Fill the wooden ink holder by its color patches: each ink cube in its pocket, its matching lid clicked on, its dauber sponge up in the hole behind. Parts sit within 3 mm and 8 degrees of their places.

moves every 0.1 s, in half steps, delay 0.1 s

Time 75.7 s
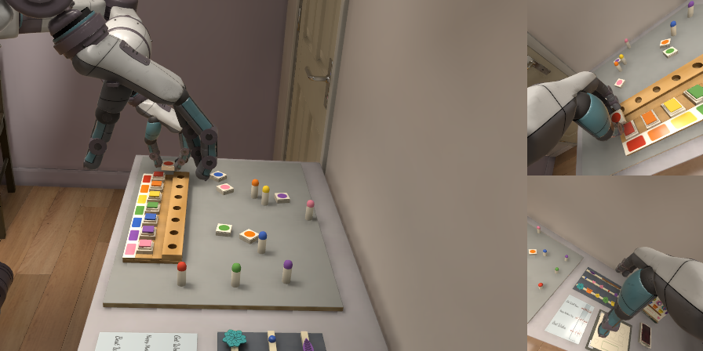C526 R465582424500600500600500506119t521486652i530630654m506630655e340571384 L449662589501600500400501494029t521467654i533419655m509419655e397592701

L481508490
L493502497498500502500
L500500500
hold
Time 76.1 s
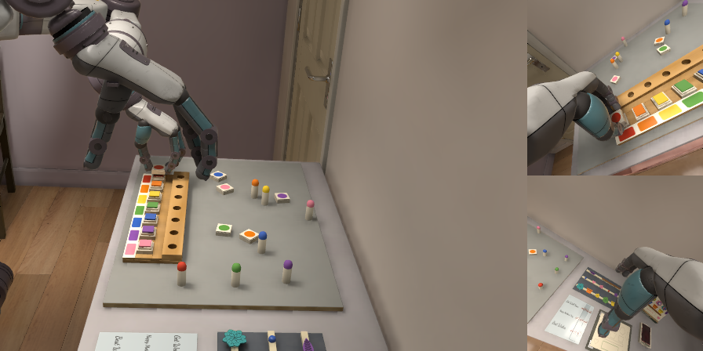C526 R465582424500600500600500506119t521486652i530630654m506630655e340572384 L445663587500600500400500494029t521467654i533419655m509419655e399594699

L502502500498500502500
L503506503490500510500
L506510507483502518500t500489497m500506497
L504510507486502513500
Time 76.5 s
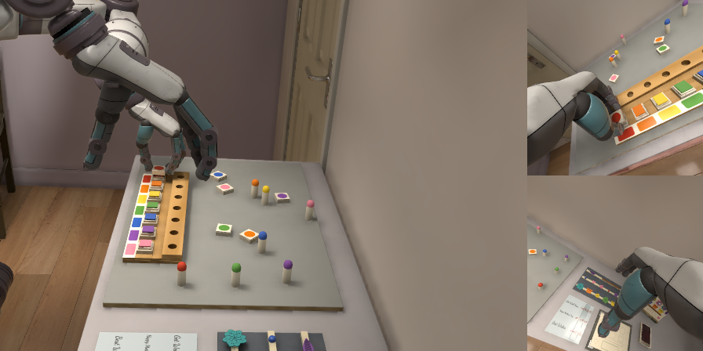C526 R465582424500600500600499506119t521486652i530630654m506630655e340572384 L445664587495600495400495494029t521467654i533419655m509419655e397594700

L503508503
L497506497
L496504493502500498500
L494504493510500492500
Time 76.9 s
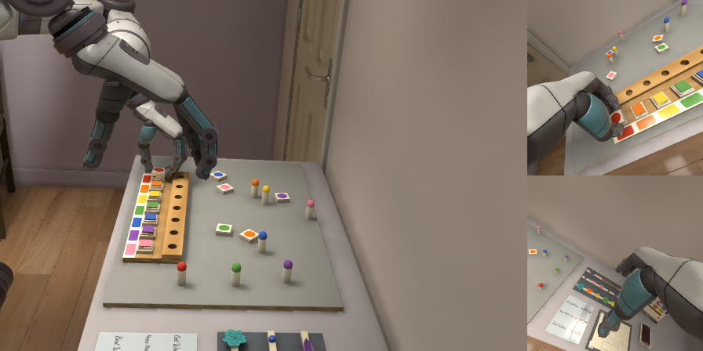C526 R465582424501600500600499506119t521486652i530630654m506630655e340572384 L445665587491599491401491495029t521468653i533419655m509419654e394595703

L492506493519500484500e535500470
L495508495516500486500
L500508498
hold
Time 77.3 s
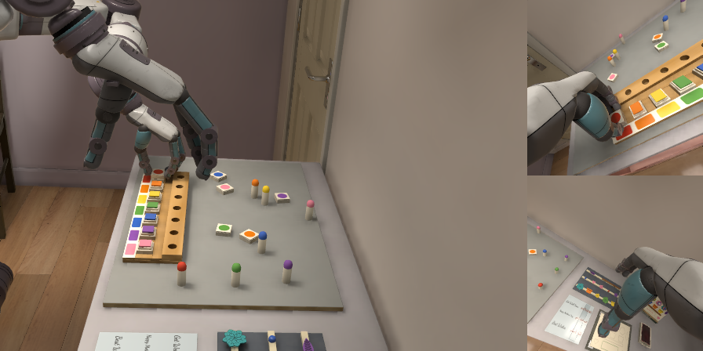C526 R465582424500600500600500506119t521486652i530630654m506630655e340571384 L445666586500600501400500494028t520468653i533419655m509419654e399596698

hold
hold
hold
L500510500t502484497i500508498m499508498
L500516502t503469491i499515496m499515495
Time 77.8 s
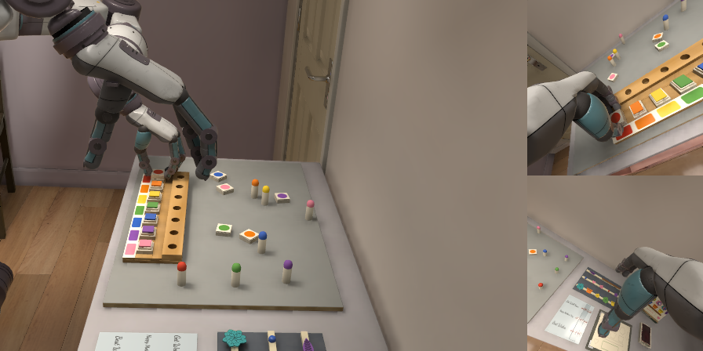C526 R465582424501600500600499506119t521486652i530630654m506630655e340572384 L445666586500600501400500494028t520468653i533419654m509419654e399596698

L498524502t506453481i497523492m499522491
L498528500t507450478i496524491m499523489
L498528500t507450477m498523490
Li497524491
